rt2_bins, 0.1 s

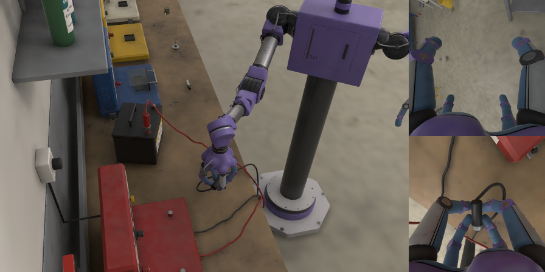R 780 -266 83, 5 3 -100, -83 -56 -6, 33, tips 0 -27 177, 24 3 177, 3 26 176, -24 -2 177. L 474 416 384, 55 20 -81, 10 -98 -18, 195, tips 0 110 179, 110 0 179, 0 -110 179, -110 0 179. Camera 1775 34 1355, -67 -24 -70, -37 93 3

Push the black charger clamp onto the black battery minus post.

0 128 126 136 126 122 125 232 128 128 128 128 128 128 128 128 128 128 128 128 128 128 128 128 128 128 0 128 128 128 128 128 128 128 128 128 128 128 128
